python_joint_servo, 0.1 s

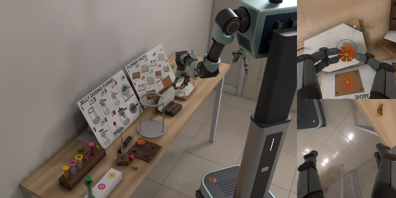R joints 18 -3 74 -5 -88 3, 527 -227 110, 5 -4 -100, 100 -3 5, 126, tips 0 -81 142, 12 79 144, -12 79 144. L joints 12 4 71 4 -84 -74, 478 265 56, -1 0 -100, -30 95 0, 36, tips 0 28 130, 12 -25 131, -12 -25 131. Torso joints 914. Base. Camera -1221 1106 1229, 78 -28 -56, -33 -94 1
right.servo_j([0.311, -0.049, 1.283, -0.092, -1.542, 0.045])
right.gripper.move(0.126)
right.move_thumb(0.000, -0.081, 0.142)
right.move_index(0.012, 0.079, 0.144)
right.move_middle(-0.012, 0.079, 0.144)
left.servo_j([0.217, 0.062, 1.238, 0.066, -1.462, -1.288])
left.gripper.move(0.036)
left.move_thumb(0.000, 0.028, 0.130)
left.move_index(0.012, -0.025, 0.131)
left.move_middle(-0.012, -0.025, 0.131)
torso.move(0.914)
base.move(0.000, 0.000, 0.000)

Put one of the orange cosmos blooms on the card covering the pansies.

right.servo_j([0.310, -0.049, 1.285, -0.092, -1.543, 0.045])
left.servo_j([0.224, 0.058, 1.170, 0.062, -1.395, -1.302])
left.gripper.move(0.034)
left.move_thumb(0.000, 0.027, 0.129)
left.move_index(0.012, -0.024, 0.131)
left.move_middle(-0.012, -0.024, 0.130)
